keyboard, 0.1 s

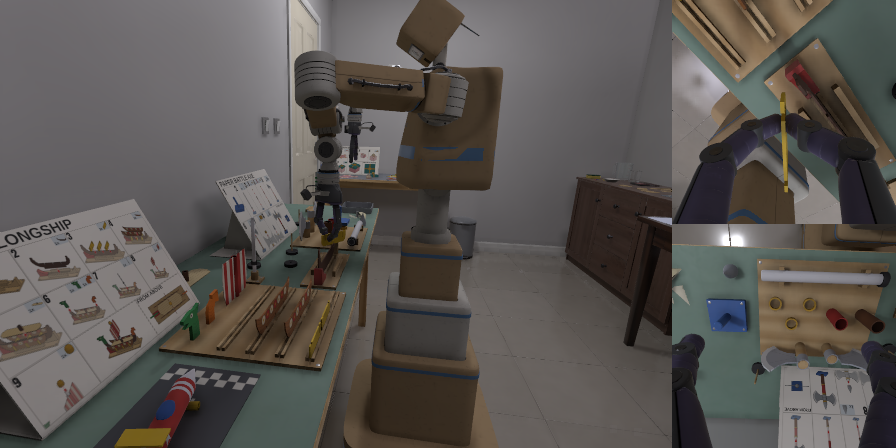R 75 109 1528, 0 100 0, -18 0 -98, 126, tips 0 -74 146, 0 74 147. L -17 281 957, 1 100 0, -70 0 72, 0, tips 0 7 145, 0 -6 146. Base. Camera 423, 0 25 97, 100 -2 0

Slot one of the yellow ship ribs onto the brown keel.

L> a2 w14 e4
